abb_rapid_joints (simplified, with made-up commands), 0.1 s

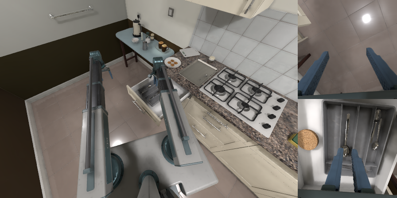R joints 9 74 74 0 -90 58, 595 -252 194, 0 0 -100, 92 40 1, 17. L joints 0 146 196 0 -90 0, 793 170 194, 0 0 -100, 0 100 0, 80. Torso joints 693. Camera 30 -20 881, 52 -15 -84, -28 -96 0
T_ROB_R: MoveAbsJ [8.7,74.5,74.5,0.3,-89.7,58.0], v10, fine, tool0;
T_ROB_R: g_MoveTo 16.9;
T_ROB_L: MoveAbsJ [0.0,146.5,195.6,0.0,-90.0,0.0], v10, fine, tool0;
T_ROB_L: g_MoveTo 80.0;
Set_torso [692.8];

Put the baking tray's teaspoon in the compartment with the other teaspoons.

T_ROB_R: MoveAbsJ [12.2,76.8,76.8,0.3,-89.8,55.0], v150, fine, tool0;
T_ROB_R: g_MoveTo 24.9;
